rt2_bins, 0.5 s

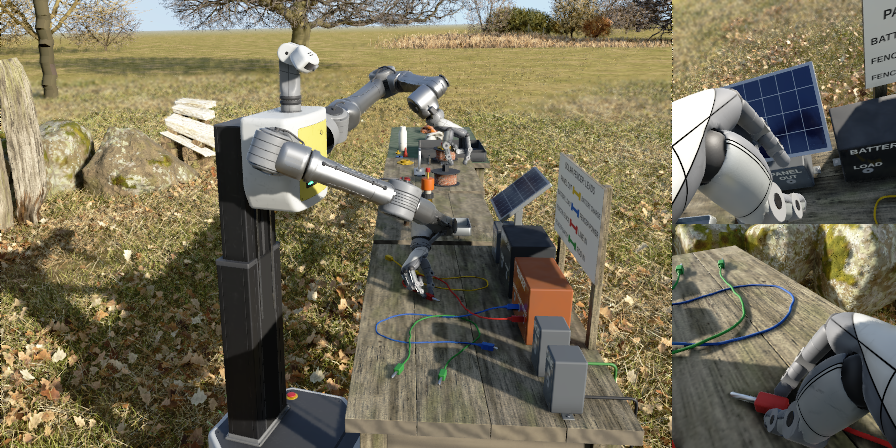R 468 45 19, 48 -31 -82, -55 -83 0, 5, tips 16 35 134, 17 65 136, 7 47 80, -10 43 71. L 498 339 373, 13 -21 -97, -85 -53 0, 17, tips 15 -27 134, 16 -74 135, 7 -47 80, -11 -44 71. Base. Camera 873 -1774 812, -34 89 -29, 94 35 -2

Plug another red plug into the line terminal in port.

0 128 128 148 128 128 128 255 131 151 116 133 105 115 128 128 124 128 129 124 128 128 128 128 128 128 214 128 128 128 128 128 128 128 128 128 128 128 128 128 128 128
